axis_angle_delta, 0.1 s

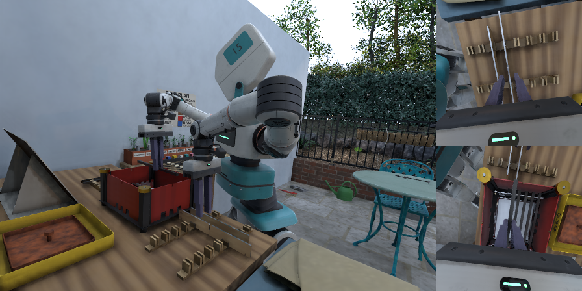R 409 -26 166, -7 12 -99, 87 50 0, 10. L 288 206 78, -5 9 -99, 88 47 0, 28. Base. Camera 500 822 387, -37 -92 -14, -93 36 7

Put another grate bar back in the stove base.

right position: 0.0 0.0 -1.1; rotation: -0.36 -0.02 -0.93 0.1; gripper: 0.0
left position: 0.0 0.0 0.0
base: 0.0 0.0 0.0
